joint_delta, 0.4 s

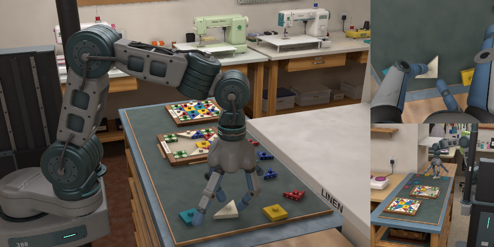R joints -53 -13 12 102 0 67 32, 307 468 48, 0 0 -100, 83 56 0, 31, tips 0 -25 158, 124 0 138, 0 25 157, -124 0 138. Torso joints 499. Base. Camera 991 192 547, -89 23 -39, 26 96 -4

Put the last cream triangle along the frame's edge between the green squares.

R501498507512500480501494t500505500i500500500m500496500r500500500 B500500500
